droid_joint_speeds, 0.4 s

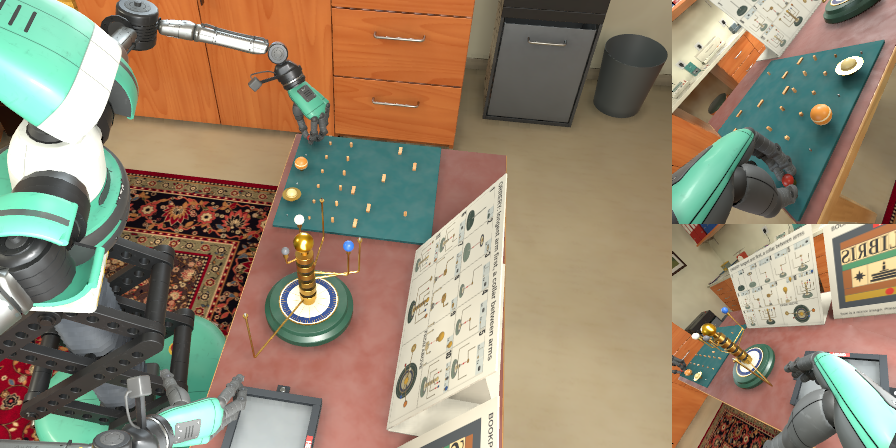R joints 107 134 -107 128 -45 59 -172, 296 -336 924, -8 88 -48, 96 -5 -27, 96, tips 15 -12 123, 21 106 124, 4 106 125, -13 107 122, -28 104 102. L joints 40 82 -45 91 113 -48 -53, 493 414 778, 0 0 -100, -71 70 -1, 10, tips 15 -33 125, 24 -57 126, 6 -59 126, -10 -40 66, -21 -39 59. Torso joints 189. Base. Camera 493 -870 1869, 3 67 -74, 100 -7 -2

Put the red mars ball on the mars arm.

[0.00, 0.00, 0.00, 0.00, 0.00, 0.00, 0.00, 0.00, 0.000, 0.000, 0.000, 0.000, 0.000, 0.000, 0.000, 0.000, 0.000, 0.000, 0.000, 0.000, 0.000, 0.000, 0.000, 0.00, 0.00, 0.00, 0.00, 0.00, 0.00, 0.00, 1.00, 0.004, -0.027, -0.009, -0.003, 0.008, -0.005, 0.000, 0.005, -0.005, 0.000, 0.002, -0.006, 0.002, 0.000, -0.007, 0.000, 0.000, 0.000, 0.000]
